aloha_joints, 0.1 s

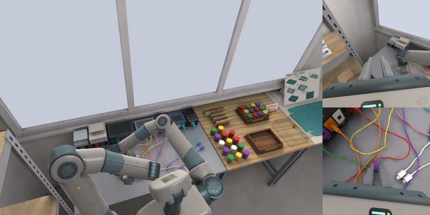R joints 101 0 -118 92 -87 80 -21, 579 2 16, 11 -32 -94, -94 -34 1, 17. L joints 154 13 -95 142 -63 101 -28, 366 155 403, 64 50 -57, 62 -79 0, 30. Torso joints 635. Base. Camera -183 212 1348, 61 -35 -71, -47 -88 3
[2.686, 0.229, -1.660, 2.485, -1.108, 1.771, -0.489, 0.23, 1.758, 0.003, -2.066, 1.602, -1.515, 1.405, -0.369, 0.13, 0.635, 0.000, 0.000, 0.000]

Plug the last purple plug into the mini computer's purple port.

[2.687, 0.229, -1.660, 2.486, -1.108, 1.771, -0.488, 0.23, 1.769, -0.021, -2.047, 1.592, -1.494, 1.422, -0.363, 0.00, 0.635, 0.000, 0.000, 0.000]
